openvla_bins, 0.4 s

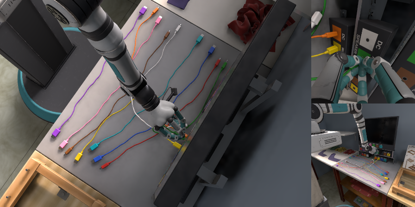R 86 109 1134, 62 69 37, -10 54 -84, 4, tips 0 -17 145, 3 -5 143, 5 6 144, -5 3 144, -16 -1 145. Base. Camera 1274, 1 -22 -98

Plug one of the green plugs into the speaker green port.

128 130 129 128 128 128 15 128 128 128 128 128 128 128 128 128 128 128 128 128 128 128 128 128 128
